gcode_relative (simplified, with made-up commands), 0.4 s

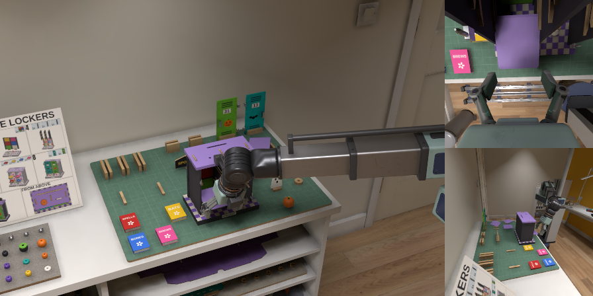R 453 664 83, 38 0 -92, 0 -100 0, 84. Base. Camera -616 1138 1095, 75 -33 -57, -39 -92 1

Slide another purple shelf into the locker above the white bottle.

G91 G1 X-0.4 Y-0.1 Z0.0 A0.1 B-0.7 C0.0 S43.9
